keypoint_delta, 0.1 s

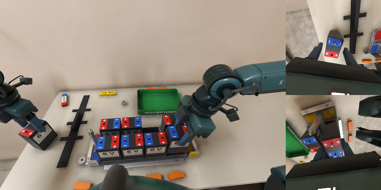R 116 366 219, -25 97 -2, 8 0 -100, 47. L -387 379 259, 0 100 0, 96 0 -28, 67. Base. Head -10 42. Camera 485, 0 67 74, 100 0 0

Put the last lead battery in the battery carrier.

R500517500501500490499500510 L500520500462500511538500489 B500500500
